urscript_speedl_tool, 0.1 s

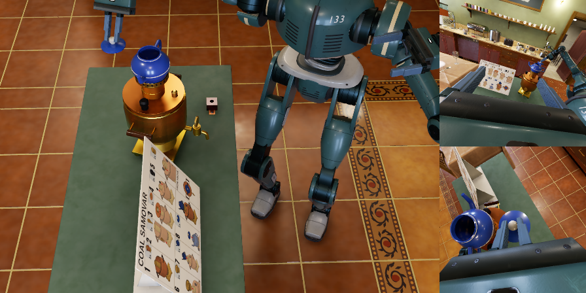R -316 1035 1296, -15 83 -54, -97 0 26, 19. L 415 905 1062, -98 7 -18, -18 -3 98, 110. Base. Camera 1462, 0 76 65, 100 0 0

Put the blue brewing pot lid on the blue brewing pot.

speedl(in_tool([0.042, -0.192, -0.119, 0.00, 0.00, 0.00]), a=5) # right
rq_move(255) # right
speedl(in_tool([0.000, 0.000, 0.000, 0.00, 0.00, 0.00]), a=5) # left
rq_move(0) # left
set_base([0.000, 0.000, 0.00])
